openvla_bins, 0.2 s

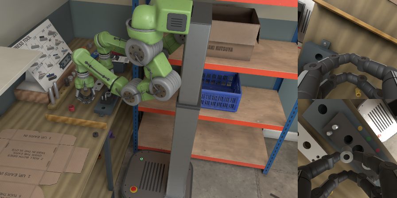R -245 -108 1552, -4 79 62, 64 49 -59, 16, tips 18 -17 146, 18 15 146, -18 5 145, -18 -5 145. L -322 4 1401, -3 79 61, -97 12 -20, 0, tips 18 9 142, 18 -1 142, -18 -5 142, -18 5 142. Base. Camera 985, 3 -79 -62

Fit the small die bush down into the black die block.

136 135 138 127 120 123 2 128 128 128 128 128 128 128 128 128 128 128 128 128 128 128 128 128 128 0 128 139 134 128 115 139 128 114 139 128 142 139 128 128 128
